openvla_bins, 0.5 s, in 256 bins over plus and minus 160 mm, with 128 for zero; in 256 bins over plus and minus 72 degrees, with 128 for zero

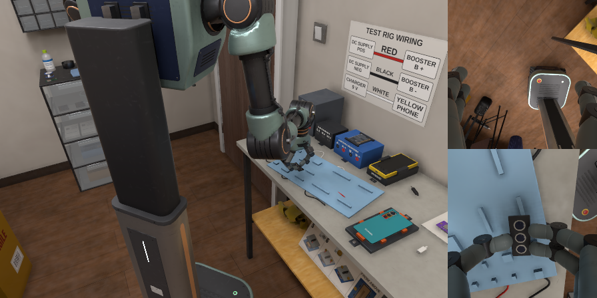R 275 69 1220, 6 84 54, -92 26 -29, 17, tips 0 -20 130, 12 15 131, -12 15 131. L -204 -309 1487, 6 84 53, 89 19 -41, 126, tips 0 75 145, 12 -74 147, -12 -74 147. Base. Camera 775, -6 -84 -54

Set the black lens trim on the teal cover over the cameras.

194 158 70 131 173 156 4 128 128 128 128 128 128 128 128 128 128 128 128 128 128 128 255 128 128 128 128 128 128 128 128 128 128 128 128
